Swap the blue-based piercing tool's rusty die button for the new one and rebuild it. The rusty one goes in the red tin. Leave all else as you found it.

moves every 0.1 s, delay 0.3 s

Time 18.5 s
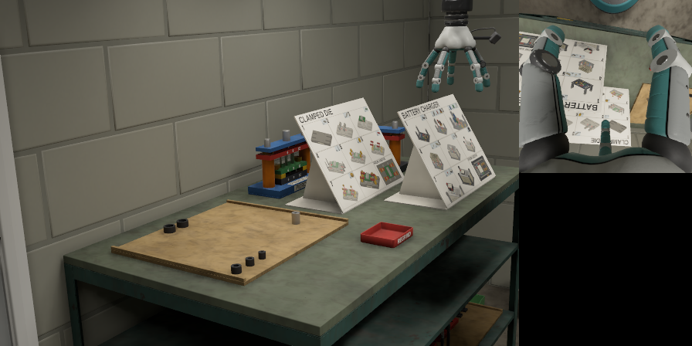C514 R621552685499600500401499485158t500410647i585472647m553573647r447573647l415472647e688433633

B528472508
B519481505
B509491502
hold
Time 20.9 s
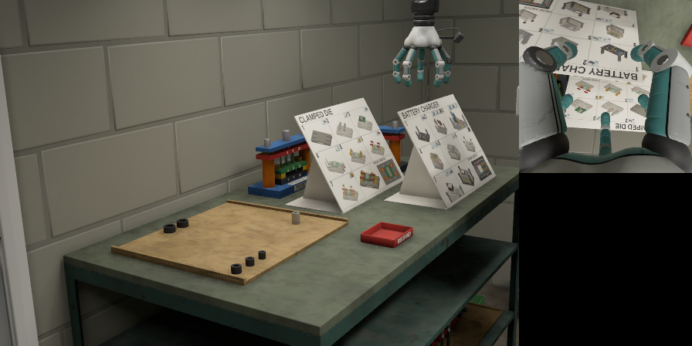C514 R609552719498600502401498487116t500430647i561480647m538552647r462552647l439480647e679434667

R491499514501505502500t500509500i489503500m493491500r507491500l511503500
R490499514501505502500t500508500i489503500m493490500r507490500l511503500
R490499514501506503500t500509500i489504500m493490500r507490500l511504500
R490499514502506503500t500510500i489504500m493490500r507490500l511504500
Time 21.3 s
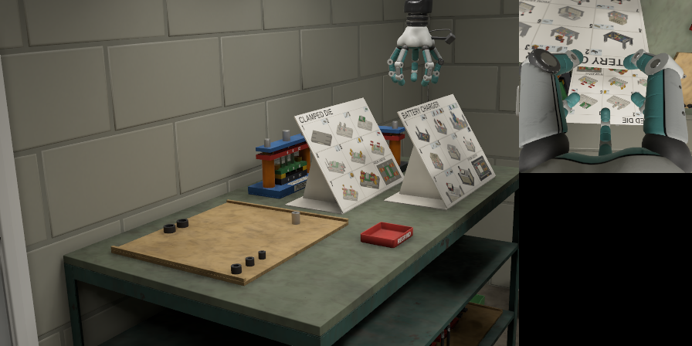C514 R604552725496600503400496494091t500441647i549484647m530541647r470541647l452484647e675435670

R491499514502506503500t500511500i489504500m493490500r507490500l511504500
R491499513501506503500t500511499i488504499m493490499r507490499l512504499
R492499513501506503500t500511499i488504499m493490499r507490499l512504499
R492499513501505502500t500511500i488504500m493491500r507491500l512504500
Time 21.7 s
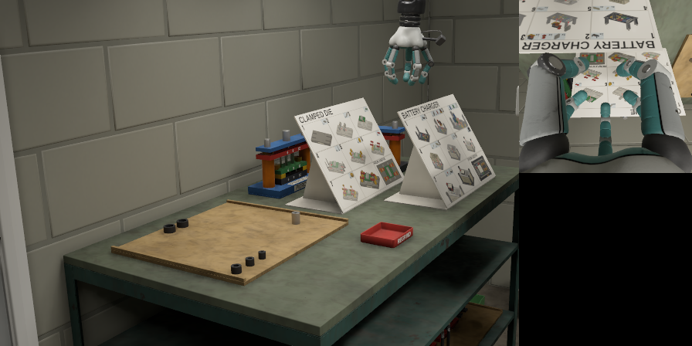C514 R599552731493600505400492502065t500452647i536488647m522530647r478530647l464488647e672437673

R492499512501506502500t500511500i489504500m493491500r507491500l511504500
R491499512501506503500t500511500i495502500m497496500r503496500l505502500
R492499513501506503500t500511500i495502499m497496499r503496499l505502499
R492498513501506503500t500511500
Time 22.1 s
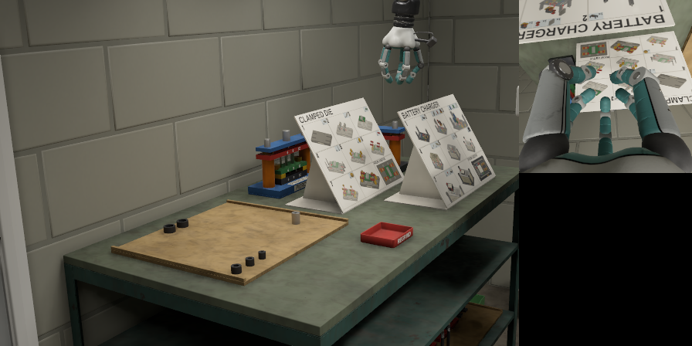C514 R594552737490599507401489511037t500466646i522493647m513518647r486518647l478493647e669438676

R492499512501506503500t500504498i492502496m495493496r505493496l508502496
R492499512501506503500t500517489i473508482m484477482r516477482l527508482
R492499512501505503500t500502500i500500501m500500501r500500501l500500501
R492499513501505503500t500499503
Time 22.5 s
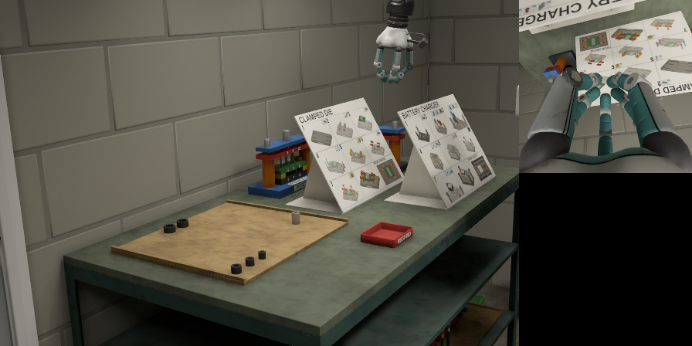C514 R590552742487599510403485520019t500480647i515495647m509513647r491513647l485495647e666440679

R492499513500506503500t500499503i507500504m503504503r497504503l493500504
R491499513500506503500t500507496i491504494m494491493r506491493l509504494
R491499512501506503500t500502500i502500500m500501500r500501500l498500500
R491499512501506503500t500500501
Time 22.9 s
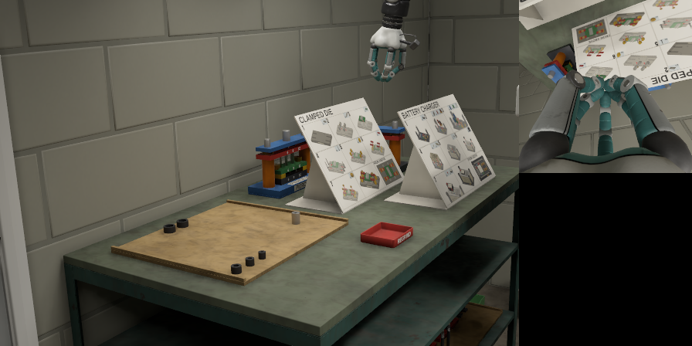C514 R585552748483598512406481527012t500484646i510496645m507510646r493510646l490496645e664442681

R491499513501506504500i504499502m502503502r498503502l496499502
R490499514500506504500
R490499514500505503500
R491499515501505503500
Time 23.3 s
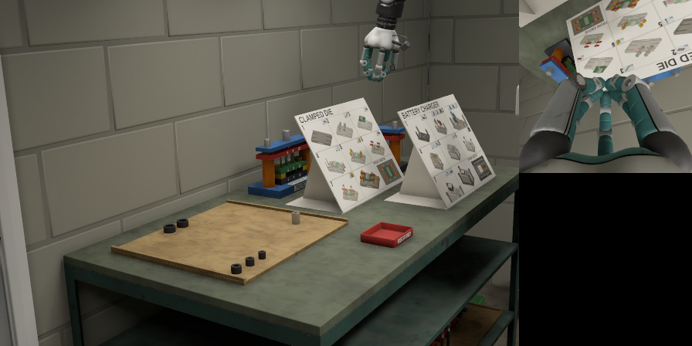C514 R581552753481597514410477536011t500486646i512496646m508511646r492511646l488496646e661444684

R491499515501505503500
R490500514500505503500
R491502513500505503500
R492504512500505503500
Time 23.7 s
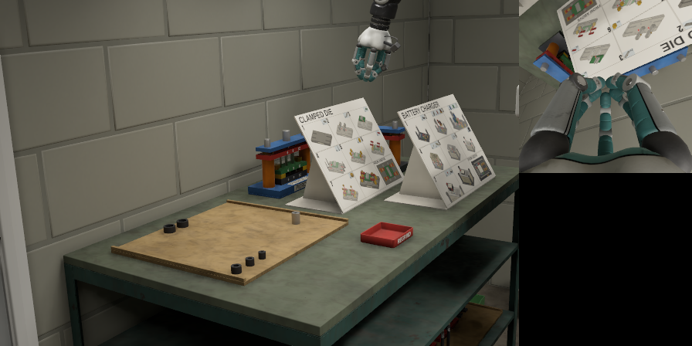C514 R576552760477596516414472543013t500486647i514495647m508512647r492512647l486495647e658447688

R493506510500504503500
R495508507500503502500
R497510505500502502500
R498510504501502501500
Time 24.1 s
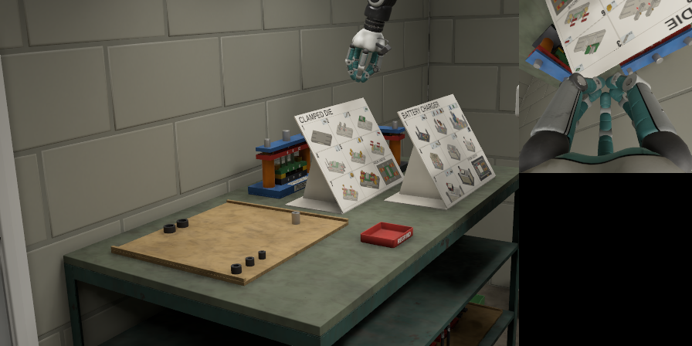C514 R571553766475595518419469550013t500486647i514495647m508512647r492512647l486495647e655450691

R500509502501502501500
R500508501500502501500
R501507500
R501506500500501501500
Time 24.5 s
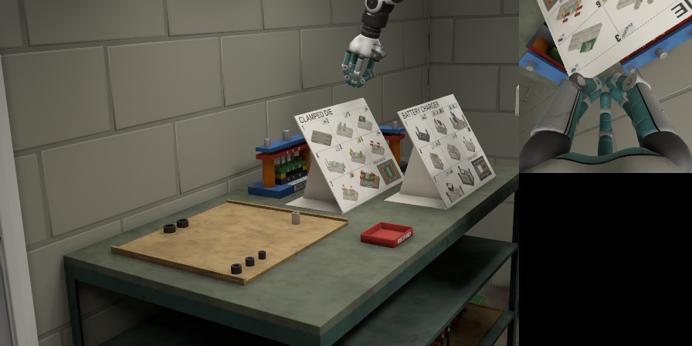C514 R569557768473594519422467553013t500486647i514495647m508512647r492512647l486495647e653453694

R501505500
R502504500
R502503500
hold
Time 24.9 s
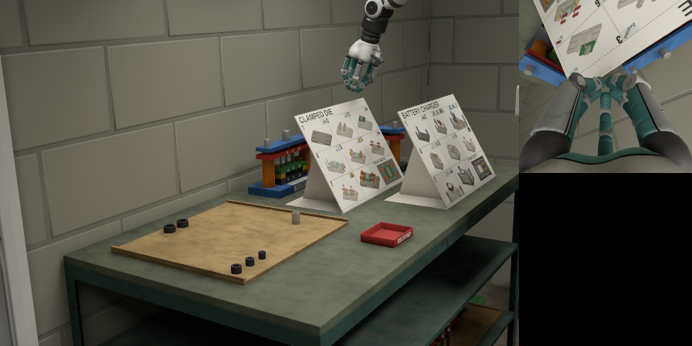C514 R568561769473594520423466555013t500486647i514495647m508512647r492512647l486495647e652454695

hold
hold
R506497494
R511496486
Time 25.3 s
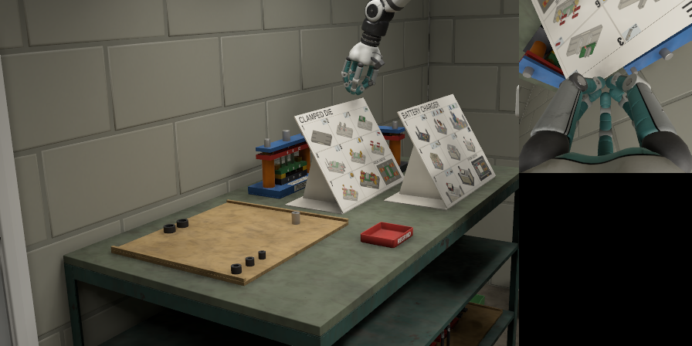C514 R568563769472594520424466555013t500486647i514495647m508512647r492512647l486495647e651454695

R517494478
R522492473
R528491467
R531491462
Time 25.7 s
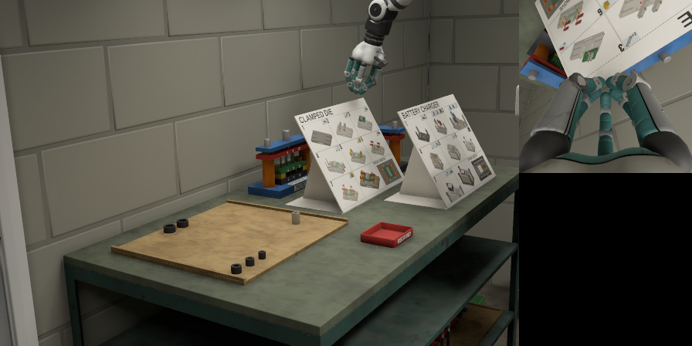C514 R571562765472594520424466555013t500486647i514495647m508512647r492512647l486495647e653452693

R532490459
R532490459
R533490459
R533491459499501500500
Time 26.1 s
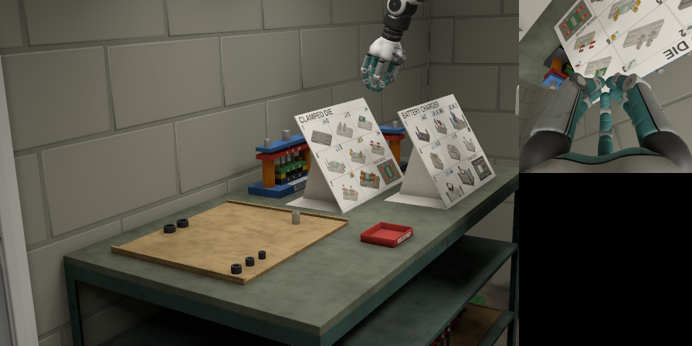C514 R583558750472594521424465555013t500486647i514495647m508512647r492512647l486495647e663443683

R532492460
R530496463
R523508472
R515519482
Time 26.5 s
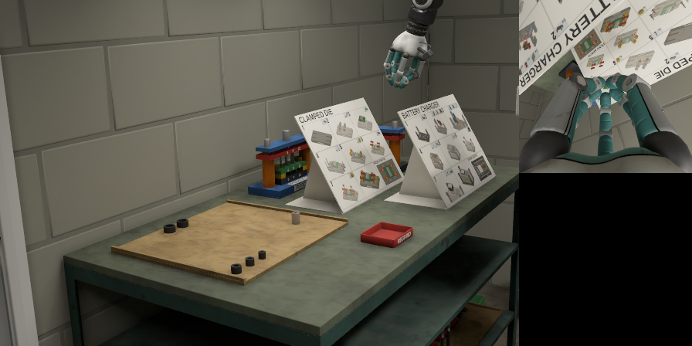C514 R597554732472594521424465555013t500486647i514495647m508512647r492512647l486495647e677435669

R507521492
R502516498
R501509501
hold
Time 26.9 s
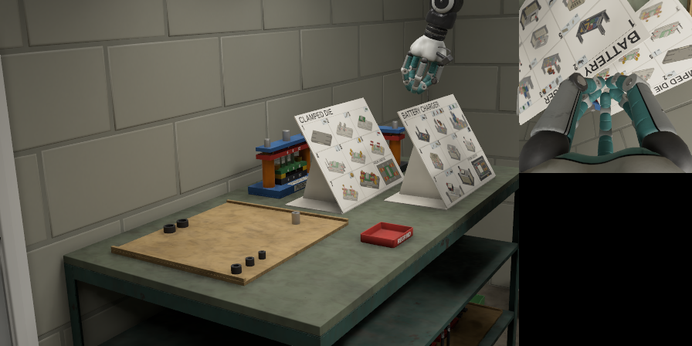C514 R606559721472594520424465555013t500486647i514495647m508512647r492512647l486495647e685433662

hold
hold
R501504500
R502509500
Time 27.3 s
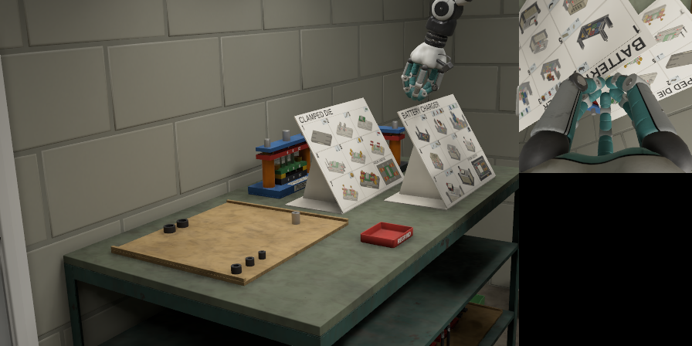C514 R606563721472594520424466555013t500486647i514495647m508512647r492512647l486495647e682433664

R502512500
R501512500
R501512500
R501510500
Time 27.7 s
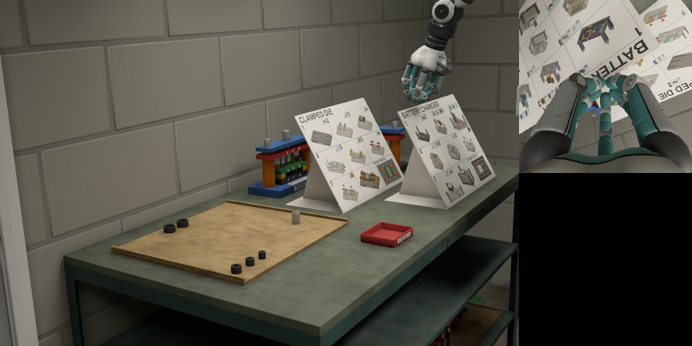C514 R606565721472594520424466555013t500486647i514495647m508512647r492512647l486495647e681434665

R502505500
R502502500
hold
hold
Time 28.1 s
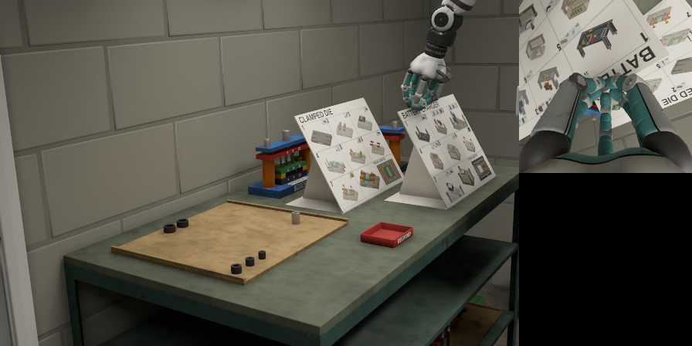C514 R606570721472594520424466555013t500486647i514495647m508512647r492512647l486495647e677435668

R506500506
R510501512
R512501515
R514501517r499499500
R516501519m500498499r498499500
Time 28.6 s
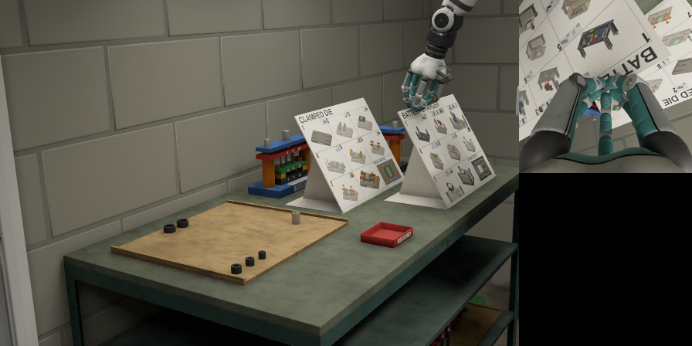C514 R606570721472594520424466555013t500486647i514495647m508512647r492512647l486495647e677435668

R517502521
R519502523r498498500
R520501525i500501500l499501500
R521501527
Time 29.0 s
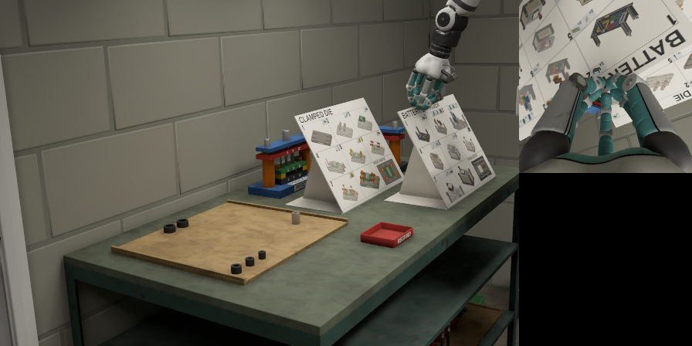C514 R611571729472594520424465555014t500485647i514495647m509513647r492513647l486495647e678435670

R521501527m498497499
R521501527r498497500
R520501527i500502500m498497499l498501501
R520501527
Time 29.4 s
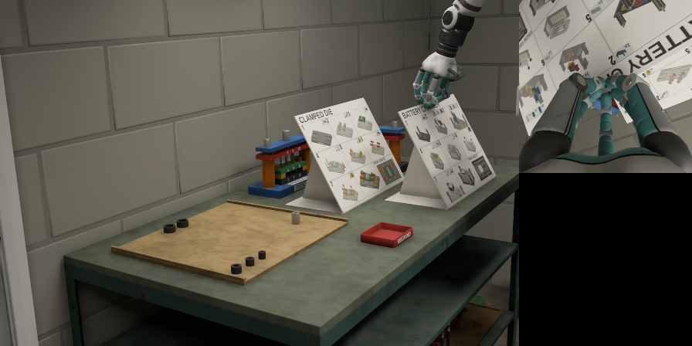C514 R619571739472594520424465555015t500485647i514495647m510513647r492513647l487495646e679436674

R520502527
R521502527m498497498r498498499
R521502527i499502499r497497499
R520502527l498502501
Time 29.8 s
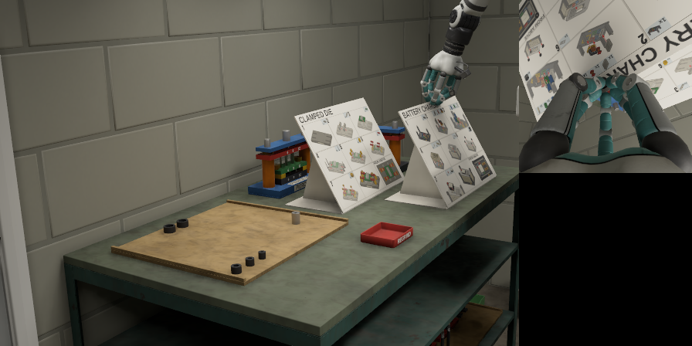C514 R627571750472594520424465555014t500485647i514495647m509512647r492512647l487495646e680437679

R520502526
R520502526
R519501524m499496499l497502502
R515502519l496502502
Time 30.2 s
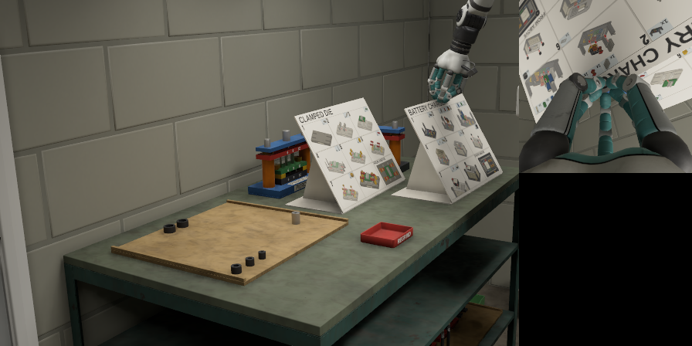C514 R635571762472594520424465555014t500485647i514496647m508512647r491512646l487495646e681438685

R510502513i500499500r499498500
R505502507
R503502503l495502502
Rm499496498
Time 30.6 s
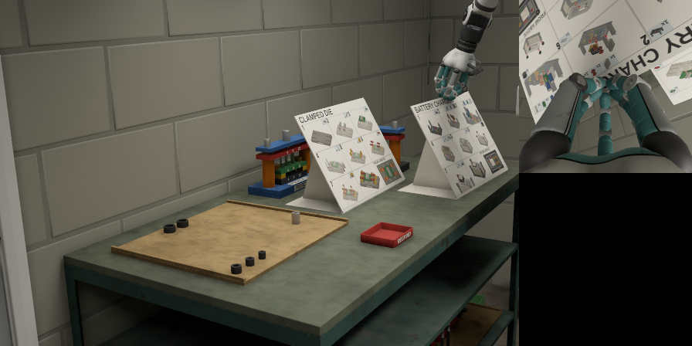C514 R643571771472594520424465555014t500485647i514497646m509512647r491512646l488495646e683440690

Rl494503502
R501502501
R503503504
R506504508500499499500m499496498l493503502
R510504513500498499500
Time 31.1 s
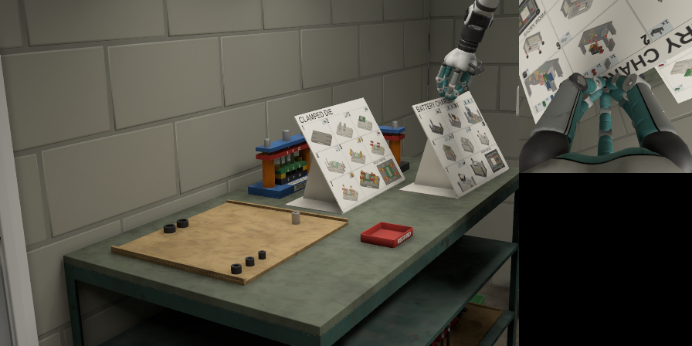C514 R644571773472594520424465555013t500485647i514496646m508512647r491512647l488495646e683441691

R513503516500498500500r499498500
R514503518500498500500l492503502
R514503519500498500500
R514503519500498500500
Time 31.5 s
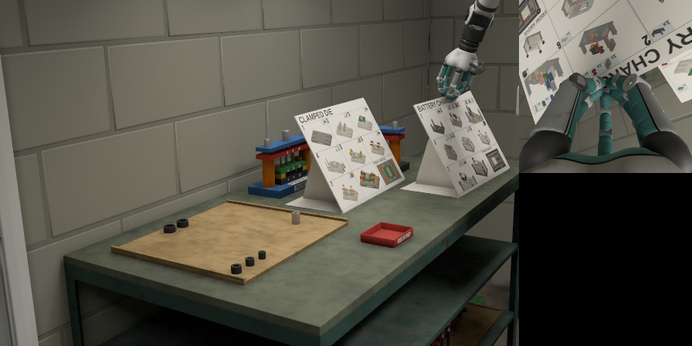C514 R646571776472594520423466554014t500485647i514496646m509512647r491512647l488495646e684441693

R514503519l493504503
R514503519
R514503519l493504503
R514503518m498495497
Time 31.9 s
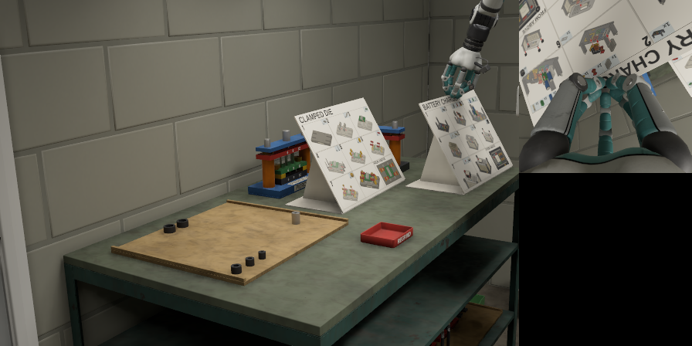C514 R651571784471594519422465552014t500485647i514496646m509512647r491512647l487495646e685444698

R514504518m498494497r499498499
R512504515l493504503
R509503512
R505503507
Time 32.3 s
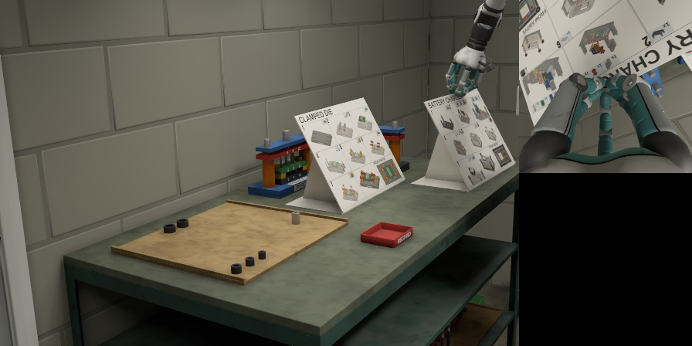C514 R657571792471594519422465552014t500485647i514496646m509513647r491512647l486495646e687446703

Rm499494498r499497500l492504503
hold
hold
R501496500t500496500i504499500m502497498r497500499l488502503
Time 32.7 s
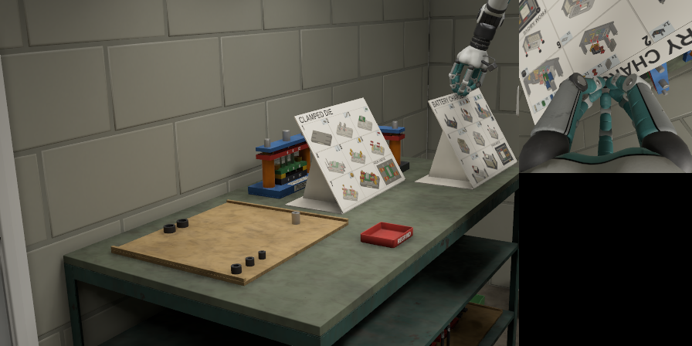C514 R661571797471594519422465552014t500485647i514496646m508512646r492512646l487496646e688448706

R501488500t500493500i507498500m504501498r494504499l483501503
R500479500500500499500t500490500i510497500m507505498r492509499l481499501
R496473497t500489500i511496500m508511500r493511500l488495499
R486472491499500499500t500489500i511496501m508513502r494511501l495494498
R475474485498500498500t500489500i511496501m507513502r494510501l497494499
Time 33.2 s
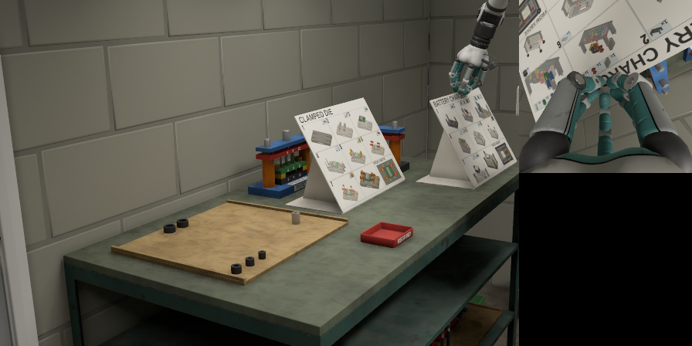C514 R661569797471594519422465552017t500482647i516495646m510511645r489512646l478497649e688448705

R465483480498500497500t500489500i511496501m506512502r494510501l495495499
R458492477498500497500t500489500i512496500m507511500r494510500l492496499
R455497475498500498500t500489500i512496500m507510500r494510500l490496500
R456497475498500498500t500491500i510497500m506508500r494508500l491497500
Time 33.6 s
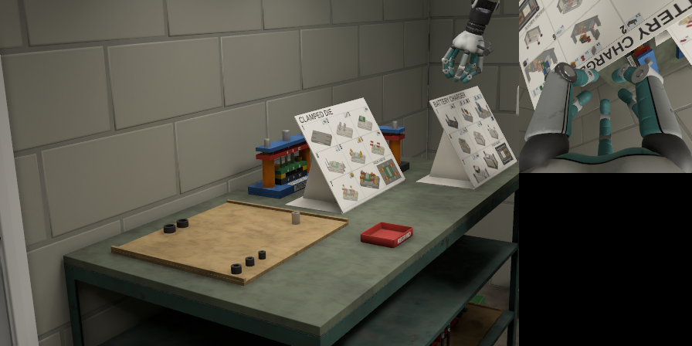C514 R655557794473595518421468553046t500468647i529491647m519524646r481525646l467491647e687443698

R456497475497500497500t500494500
R456496476497500496500
R456497476497500496500
R456497476497500497500
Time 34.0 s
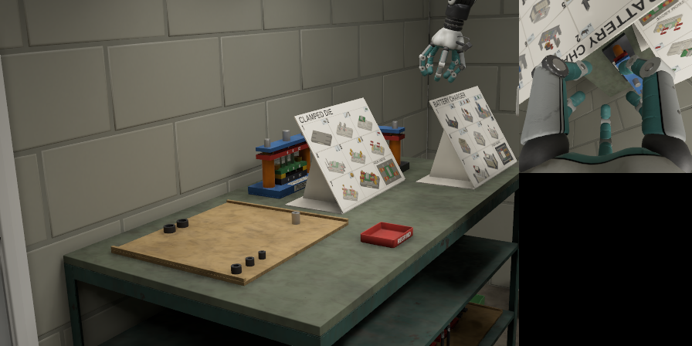C514 R636555784477596515420473554074t500455647i542486647m526536647r474536647l458486647e680442692

R457497475497500497500r500501500
R457496475497500497500
R456496476497500497500
R456497477497500496500
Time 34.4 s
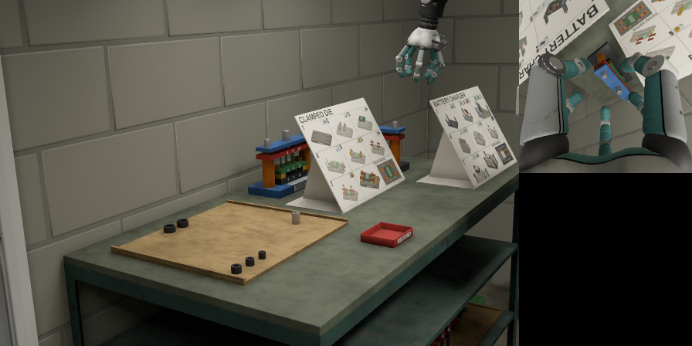C514 R616554773484598511419480555079t500452647i545485647m528538647r472538647l455485647e673442690

R456497476498500496500
R457497476498501497500
R457497476497501497500
R457497476497500497500
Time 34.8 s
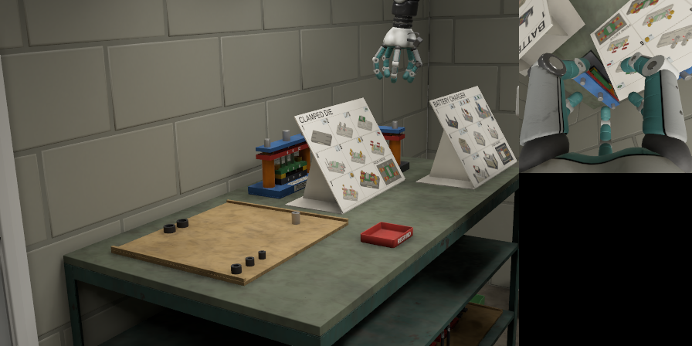C514 R597553762490599507418488556080t500452647i545485647m528538647r472539647l455485647e664445690

R457497476497500498500
R457497476498500498500
R458500477498500498500
R462505479498500498500
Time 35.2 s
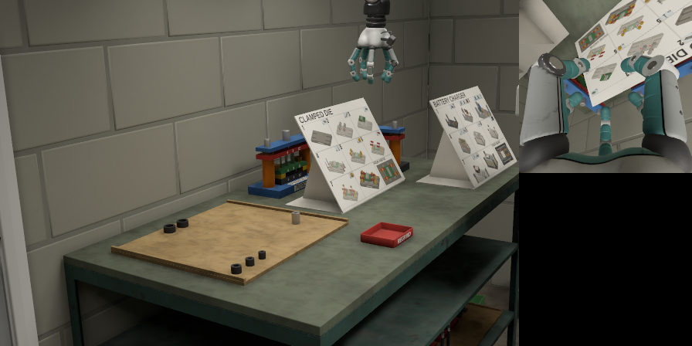C514 R578552752496600504418494557080t500452647i545485647m528538647r472539647l455485647e653450689

R473514485
R485521492499500499500
R495520497
R500514500
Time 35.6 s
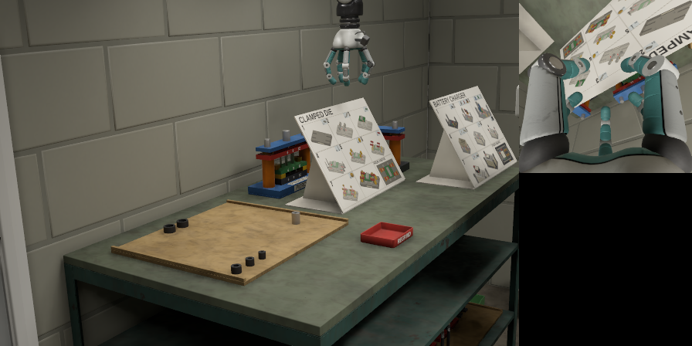C514 R559553741500600501418499557080t500452647i545485647m528538647r472539647l455485647e641458689

R502507500
hold
hold
hold
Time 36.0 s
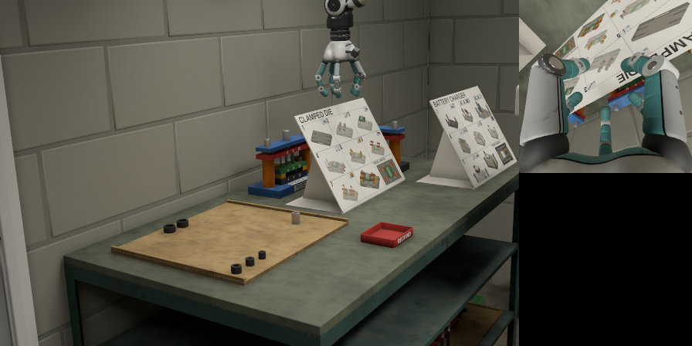C514 R554561739501600500418501557080t500452647i545485647m528538647r472539647l455485647e636463690

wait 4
R501504501
R501509501500501501500
R501512501
R501512501
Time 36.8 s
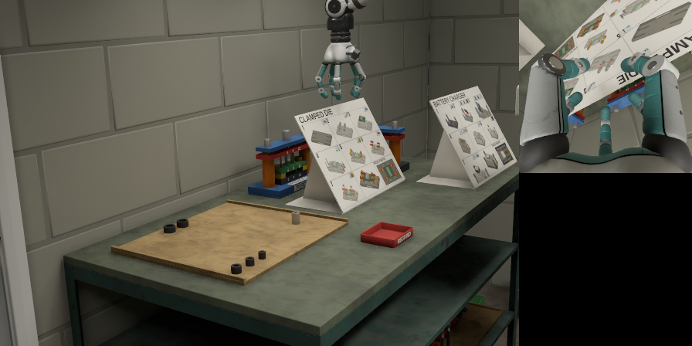C514 R554562739501600500418501557080t500452647i545485647m528538647r472539647l455485647e636463690

R501512500
R502510500
R502505500
R502501500
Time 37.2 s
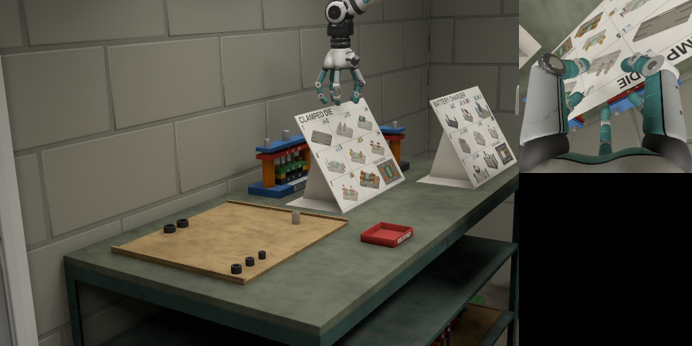C514 R554567739500600500419500558080t500452647i545485647m528538647r472539647l455485647e635465691

hold
hold
R502502499
R502503497
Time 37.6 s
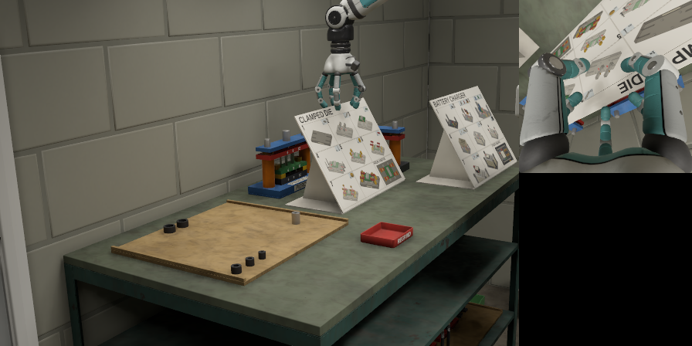C514 R554570739500600500419500558080t500452647i545485647m528539647r472539647l455485647e635466691

R503503492m501500500
R503503486r500499500
R503502483
R502502483r501498500
